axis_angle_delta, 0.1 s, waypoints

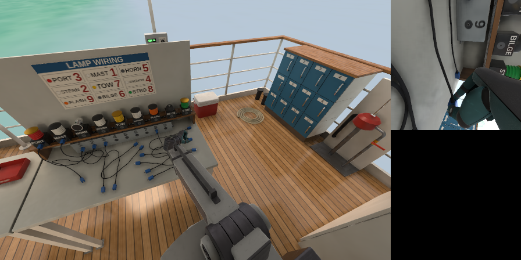R 666 -122 51, -7 -77 -64, 100 -10 0, 0, tips 14 38 122, 16 62 122, 7 33 77, -9 29 69, -16 30 59. Base. Camera 27 135 836, 64 -31 -71, -44 -90 0

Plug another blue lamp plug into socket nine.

position: 1.7 1.9 2.0; rotation: -0.03 0.01 1.00 14.6; gripper: 0.0; thumb: 0.6 3.6 -2.2; index: 0.8 -3.8 -1.8; middle: 0.0 -0.1 -0.4; ring: 0.0 -0.1 -0.4; little: 0.0 0.1 -0.2
base: 0.0 0.0 0.0
